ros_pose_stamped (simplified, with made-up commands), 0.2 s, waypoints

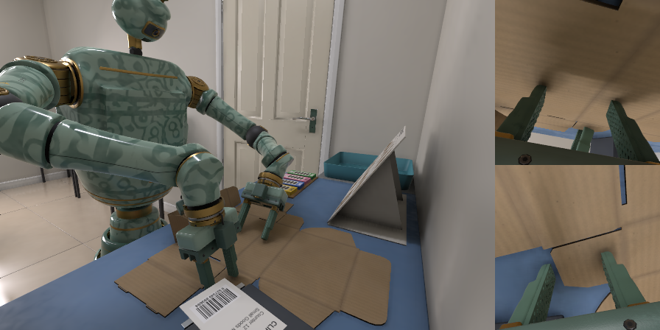R 591 -177 16, 21 8 -98, -3 100 7, 51. L 537 2 18, 4 -66 -75, 100 5 0, 66. Base. Camera 841 -466 328, -55 80 -24, 82 57 2
right_pose: {position: {x: 0.5914, y: -0.1765, z: 0.0162}, orientation: {x: -0.010, y: 0.994, z: 0.038, w: 0.104}}
right_gripper: {position: 0.0508}
left_pose: {position: {x: 0.5369, y: 0.0020, z: 0.0182}, orientation: {x: 0.645, y: 0.679, z: -0.241, w: 0.256}}
left_gripper: {position: 0.0660}
base: {forward: 0.0000, left: 0.0000, turn_left: 0.000}

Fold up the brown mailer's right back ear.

right_pose: {position: {x: 0.5917, y: -0.1684, z: 0.0176}, orientation: {x: -0.013, y: 0.993, z: 0.051, w: 0.102}}
right_gripper: {position: 0.0499}
left_pose: {position: {x: 0.5360, y: 0.0009, z: 0.0061}, orientation: {x: 0.648, y: 0.679, z: -0.236, w: 0.252}}
left_gripper: {position: 0.0663}
base: {forward: 0.0000, left: 0.0001, turn_left: 0.000}
